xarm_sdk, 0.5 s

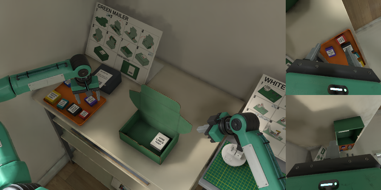R 665 -37 970, -1 63 -78, -100 0 0, 0. L 537 448 930, -1 0 -100, -74 67 1, 74. Base. Camera 81 -187 1896, 50 37 -78, 59 -81 0
right.set_servo_cartesian([664.9, -36.9, 970.4, 179.7, 38.7, -89.9])
right.set_gripper_position(0)
left.set_servo_cartesian([537.3, 447.7, 929.9, 179.7, -0.1, -131.9])
left.set_gripper_position(575)
base.move(0.0, 0.0, 0.0)

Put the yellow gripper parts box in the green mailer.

right.set_servo_cartesian([665.0, -36.8, 970.4, 179.7, 38.7, -89.9])
left.set_servo_cartesian([512.8, 589.3, 922.9, 179.1, 0.6, -104.0])
base.move(0.0, -0.1, 0.0)
